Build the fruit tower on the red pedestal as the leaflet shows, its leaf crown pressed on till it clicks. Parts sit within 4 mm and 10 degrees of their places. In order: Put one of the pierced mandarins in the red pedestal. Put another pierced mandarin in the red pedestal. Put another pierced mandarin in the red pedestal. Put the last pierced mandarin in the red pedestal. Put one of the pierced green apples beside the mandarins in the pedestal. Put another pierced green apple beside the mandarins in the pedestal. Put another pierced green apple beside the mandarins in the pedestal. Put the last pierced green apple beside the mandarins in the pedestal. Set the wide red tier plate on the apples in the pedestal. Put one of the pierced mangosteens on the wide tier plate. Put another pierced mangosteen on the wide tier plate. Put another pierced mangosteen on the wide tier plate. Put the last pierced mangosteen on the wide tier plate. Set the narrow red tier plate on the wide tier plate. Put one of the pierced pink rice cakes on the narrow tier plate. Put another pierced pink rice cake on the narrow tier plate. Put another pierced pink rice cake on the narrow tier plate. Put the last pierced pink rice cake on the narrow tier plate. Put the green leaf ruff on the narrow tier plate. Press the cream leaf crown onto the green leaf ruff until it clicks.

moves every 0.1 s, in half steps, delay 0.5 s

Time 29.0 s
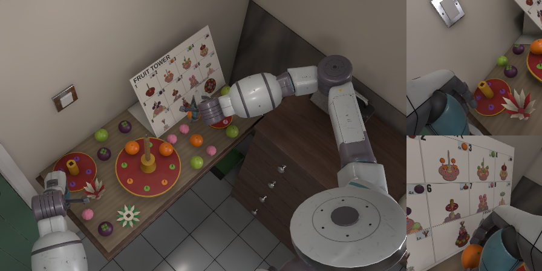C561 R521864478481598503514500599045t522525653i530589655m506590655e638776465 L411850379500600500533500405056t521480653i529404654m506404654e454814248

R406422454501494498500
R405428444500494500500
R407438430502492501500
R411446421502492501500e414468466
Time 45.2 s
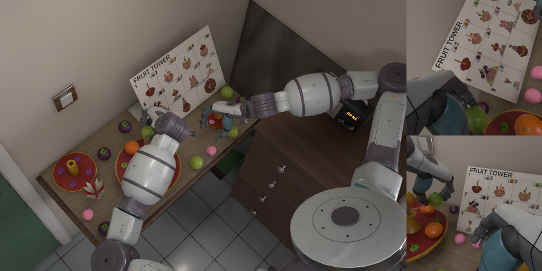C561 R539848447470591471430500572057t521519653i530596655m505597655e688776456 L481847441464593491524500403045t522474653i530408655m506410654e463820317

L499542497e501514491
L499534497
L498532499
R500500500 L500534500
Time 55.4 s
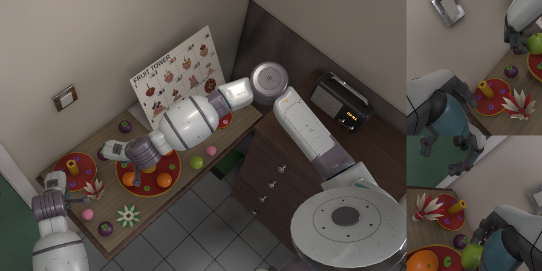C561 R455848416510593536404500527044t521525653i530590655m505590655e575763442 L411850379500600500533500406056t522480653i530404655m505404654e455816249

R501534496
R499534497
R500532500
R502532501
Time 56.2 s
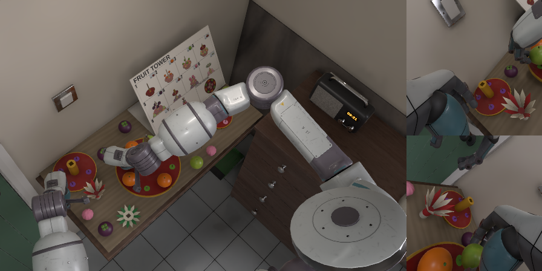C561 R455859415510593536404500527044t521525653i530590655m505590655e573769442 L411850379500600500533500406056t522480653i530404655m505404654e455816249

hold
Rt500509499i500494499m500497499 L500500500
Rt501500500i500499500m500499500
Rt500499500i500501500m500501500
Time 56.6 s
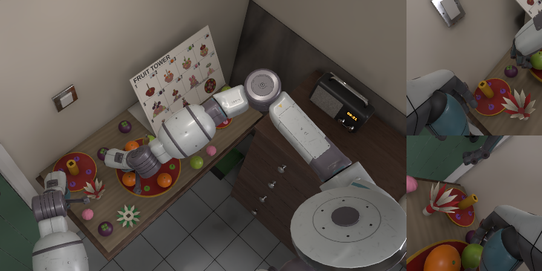C561 R455863415510593536404500527044t521525653i530590655m505590654e572771441 L411850379500600500533500406056t522480653i530404655m505404654e455816249

hold
Rt500499500i500501500m500501500
Ri500501500m500501500
Rt500495500i500505500m500505500
Rt500496500i500505500m500505500
R500500500t500498500i500503500
Rm501501500
R500488500
R500466500
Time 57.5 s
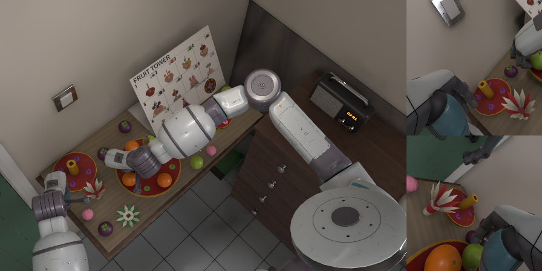C561 R455863415510593536404500527050t521522653i530592655m505592655e572771442 L411850379500600500533500406056t522480653i530404655m505404654e455816249

R511442491499498502500
R532430471496496502500
R560430454493494503500
R584440446489492505500
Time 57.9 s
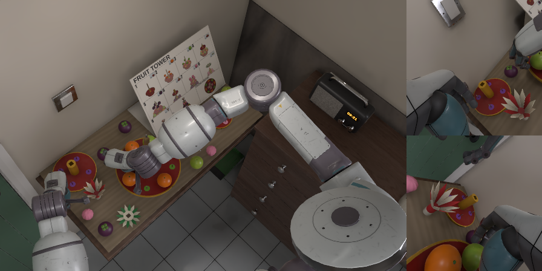C561 R456863415510593536404500527057t521519653i530596655m506597655e572771442 L411850379500600500533500406056t522480653i530404655m505404654e455816249

R605458448487490508500e586470544
R620474458484490509500
R627492476486490507500
R629512495484488506500
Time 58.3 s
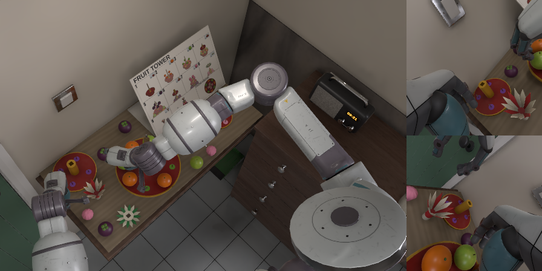C561 R462849410507594534403499524057t521519653i530596655m506597655e579763445 L411850379500600500533500406056t522480653i530404655m505404654e455816249

R624528516484488506500
R617540537484490506500
R607552555484490506500e664548533
R597560567484488506500e665548519
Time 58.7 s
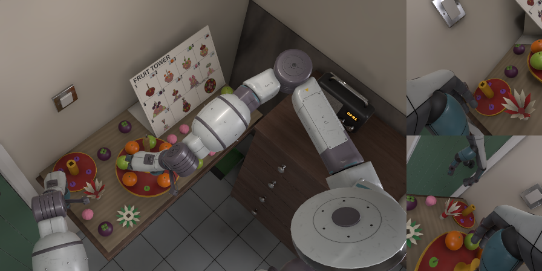C561 R485843401498597526402493517057t521519653i530596655m506597655e600759455 L411850379500600500533500406056t522480653i530404655m505404654e455816249

R584564576483488508500e655542505
R569562577483490508500
R553558569485492504500
R534548554488494504500
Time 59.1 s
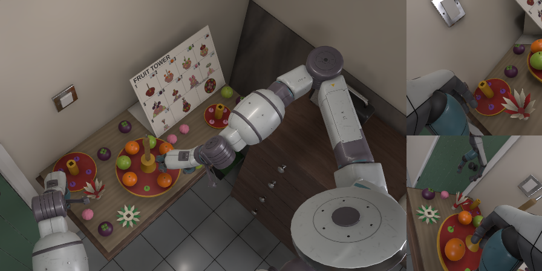C561 R507849406492598517401490511057t521519653i530596655m506597655e623766463 L411850379500600500533500406056t522480653i530404655m505404654e455816249

R518532534493496503500
R506516516
hold
R500500500500500500500
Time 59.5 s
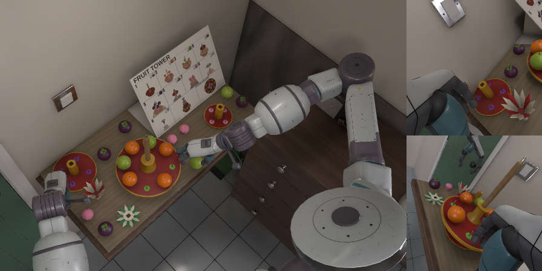C561 R525863423486599504401485503057t521519653i530596655m506597655e660776464 L411850379500600500533500406056t522480653i530404655m505404654e455816249

hold
hold
R502520504t501497500i500503500m500503500
R503540507
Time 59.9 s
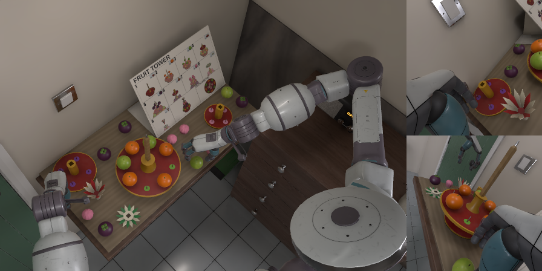C561 R527867427484599500401484501057t521519653i530596655m506597655e664778463 L411850379500600500533500406056t522480653i530404655m505404654e455816249

R504554505t500497500
R501550503
R502542501e490520501
R500530500e492512502
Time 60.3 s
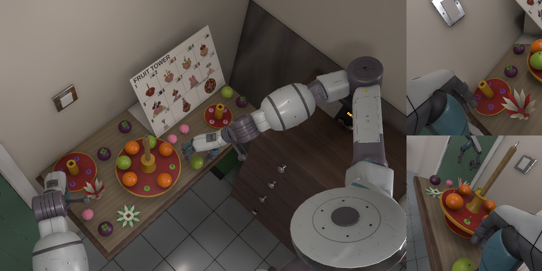C561 R527869427484599500401484501058t521519653i530597655m506598655e664779463 L411850379500600500533500406056t522480653i530404655m505404654e455816249

R501516498e497508501
R501506498e500506500
hold
hold
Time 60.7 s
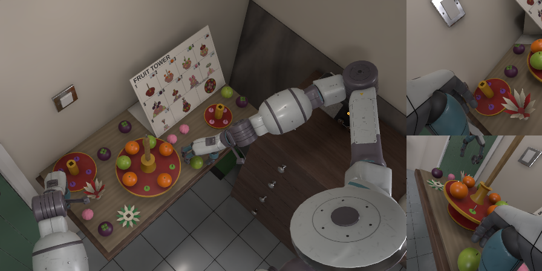C561 R527879428484599500401484501063t521516653i530599655m506600655e663785464 L411850379500600500533500406056t522480653i530404655m505404654e455816249

Rt500503500i500498500m500498500
Rt500506500i500495500m500494500
Rt500509500i500491500m500491500
Rt500511500i500490500m500490500
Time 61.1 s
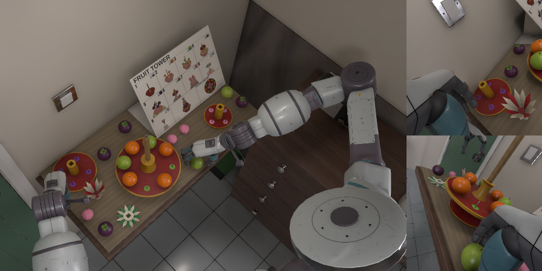C561 R527881428484599500401484501063t521516653i530599655m506600655e663786464 L411850379500600500533500406056t522480653i530404655m505404654e455816249

Rt500504500i500494500m500494500
Rt500501499i500498499m500499499
Rt501508498i500494498m500498498
Rt501516497i500490498m500496498
R500496500t501518497i500489498m500495499
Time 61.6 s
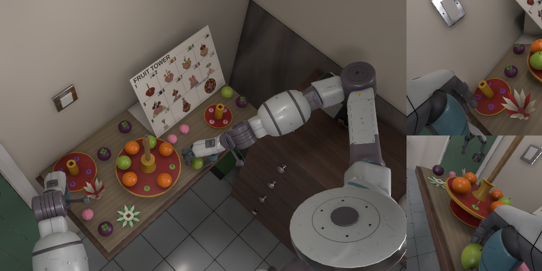C561 R527881428484599500401484501047t521524654i530591655m506591655e663786464 L411850379500600500533500406056t522480653i530404655m505404654e455817249

R500480500t501518497i500489498m500494499
R498460499i499488498
R487430494500502500500
R473410487500506500500
R446402476501508498500
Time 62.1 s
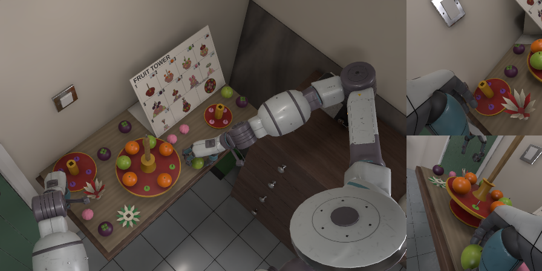C561 R527881428484599500401484501045t522525653i530590654m506590654e663786464 L411850379500600500533500406056t522480653i530404655m505404654e455817249

R427408465499508497500e425450508
R415418462501510498500e407454505
R416434463500510500500e408466501
R435460468500510500500e423482499
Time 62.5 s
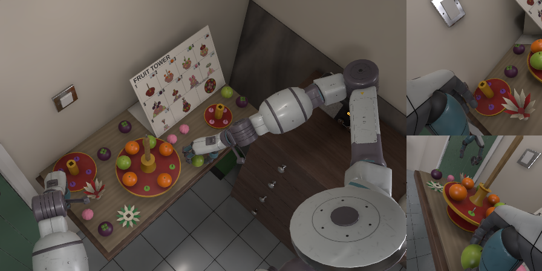C561 R527873427484599500401484502044t521525653i530589655m506590654e663781464 L411850379500600500533500406056t522480653i530404655m505404654e455817249

R457482478500508500500
R478496490
hold
R500500500
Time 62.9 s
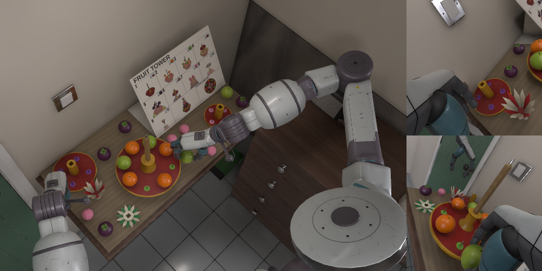C561 R510852420485599501402485509044t521525653i530589655m506590654e645770465 L411850379500600500533500406056t522480653i530404655m505404654e455816249

hold
R501502498
R500516500
R496532502
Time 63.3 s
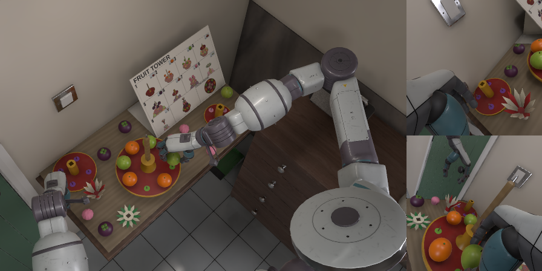C561 R502848416485599502402485514044t521525653i530589655m506590654e637769464 L411850379500600500533500406056t522480653i530404655m505404654e455816249

R496538502
R499534502
R502532501
R502532501
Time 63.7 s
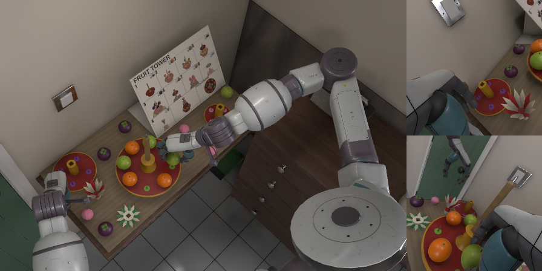C561 R502848416485599502402485514044t521525653i530589655m506590654e637770464 L411850379500600500533500406056t522480653i530404655m505404654e455816249

R500532500e494518501
R500528500e493514500
R500518500
hold
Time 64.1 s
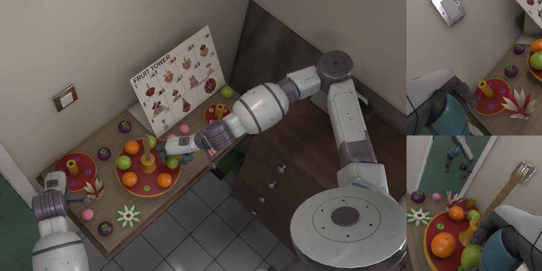C561 R502856416485599502402485514044t521525653i530589655m506590654e636776465 L411850379500600500533500406056t522480653i530404655m505404654e455816249

hold
hold
R500500500
hold
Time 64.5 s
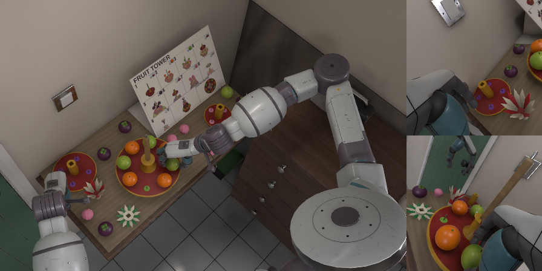C561 R502862416485599502402485514044t521525653i530589655m506590654e635778465 L411850379500600500533500406056t522480653i530404655m505404654e455817249

hold
hold
Rt500515497i500490498m500495499
Rt500506499i500496499m500498499
Rt500499500i500501500m501500500
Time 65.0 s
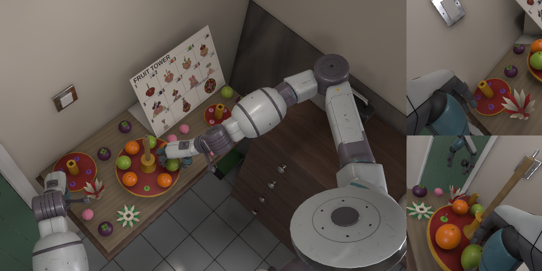C561 R502862416485599502402485514044t521525653i530589655m506590654e635779465 L411850379500600500533500406056t522480653i530404655m505404654e455816249

Rm500501500
Ri500501500m500501500
Rt500499500m500501500
Rt500498500i500502500m500502500
Rt500495500i500506500m500506500
Rt500496500m500505500
Rt500498500i500503500
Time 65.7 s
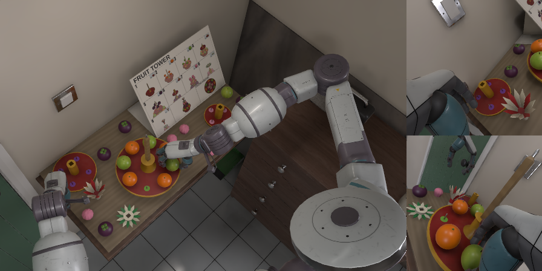C561 R502862416485599502402485514048t521523653i530591655m506591654e635779465 L411850379500600500533500406056t522480653i530404655m505404654e455816249

hold
R500482500t500501500
R499460502
R503450524500506500500
R510454550498516499500
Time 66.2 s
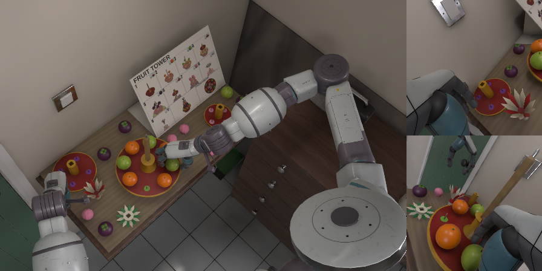C561 R502862416485599502402485514058t521519653i530597655m506597654e635779465 L411850379500600500533500406056t522480653i530404655m505404654e455816249

R521468584494530498500e548482501
R530482609488544499500e558494500
R540498620488552499500m500499500e556508499
R545508619488556499500e558516500
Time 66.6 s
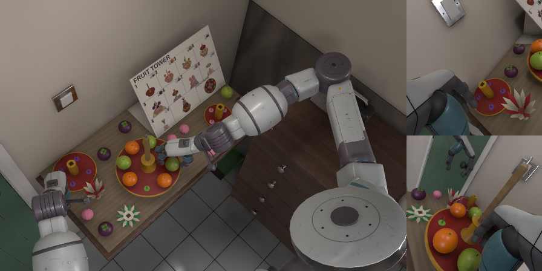C561 R502857417485599502402484514057t521520653i530597655m506597654e636776465 L411850379500600500533500406056t522480653i530404655m505404654e455816249

R549510617489556502500e553518497
R553514615489558502500e553518497
R558514614489558505500e549518495
R563520610489558505500e549518495
